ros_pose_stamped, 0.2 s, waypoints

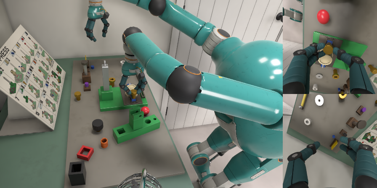R 613 -439 206, -1 0 -100, 77 63 -1, 51, tips 0 -35 145, 12 34 146, -12 34 146. L 487 -126 90, -2 -2 -100, 97 24 -3, 18, tips 0 16 145, 12 -20 146, -12 -18 146. Base. Camera 602 552 599, -17 -78 -61, -98 18 5
right_pose: {position: {x: 0.6134, y: -0.4391, z: 0.2056}, orientation: {x: -0.429, y: -0.903, z: 0.002, w: 0.002}}
right_gripper: {position: 0.0514}
right_thumb: {thumb_x: 0.0000, thumb_y: -0.0347, thumb_z: 0.1451}
right_index: {index_x: 0.0115, index_y: 0.0338, index_z: 0.1460}
right_middle: {middle_x: -0.0115, middle_y: 0.0337, middle_z: 0.1463}
left_pose: {position: {x: 0.4873, y: -0.1263, z: 0.0899}, orientation: {x: -0.615, y: -0.789, z: 0.014, w: 0.004}}
left_gripper: {position: 0.0177}
left_thumb: {thumb_x: 0.0000, thumb_y: 0.0155, thumb_z: 0.1445}
left_index: {index_x: 0.0115, index_y: -0.0203, index_z: 0.1457}
left_middle: {middle_x: -0.0115, middle_y: -0.0183, middle_z: 0.1455}
base: {forward: 0.0000, left: 0.0000, turn_left: 0.000}

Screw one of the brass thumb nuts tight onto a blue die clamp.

right_pose: {position: {x: 0.6132, y: -0.4388, z: 0.2059}, orientation: {x: -0.429, y: -0.903, z: 0.002, w: 0.002}}
right_thumb: {thumb_x: 0.0000, thumb_y: -0.0348, thumb_z: 0.1449}
right_index: {index_x: 0.0115, index_y: 0.0335, index_z: 0.1458}
right_middle: {middle_x: -0.0115, middle_y: 0.0338, middle_z: 0.1462}
left_pose: {position: {x: 0.4867, y: -0.1251, z: 0.0908}, orientation: {x: -0.616, y: -0.788, z: 0.014, w: 0.004}}
left_gripper: {position: 0.0030}
left_thumb: {thumb_x: 0.0000, thumb_y: -0.0064, thumb_z: 0.1336}
left_index: {index_x: 0.0115, index_y: -0.0023, index_z: 0.1397}
left_middle: {middle_x: -0.0115, middle_y: -0.0014, middle_z: 0.1396}
base: {forward: 0.0000, left: 0.0001, turn_left: 0.000}
